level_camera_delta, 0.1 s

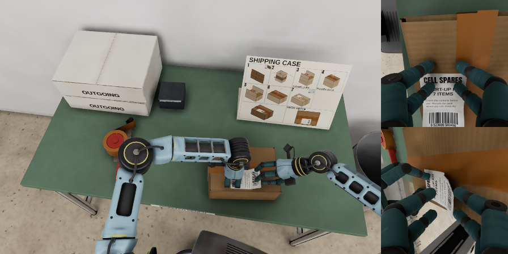R 234 914 328, -69 72 6, 72 69 -6, 23, tips 19 -19 131, 19 20 131, -19 21 132, -19 -19 131. L 128 942 336, 1 100 0, 7 0 100, 29, tips 18 23 131, 19 -22 131, -19 -22 131, -19 22 131. Base. Camera 1062, -2 86 51, 100 2 0

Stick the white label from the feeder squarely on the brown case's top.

R543480497499499495501t500499500i500500500m500498498r500500500 L500500500500500501503t500501501i500498501m500499501r500501500 B500500500
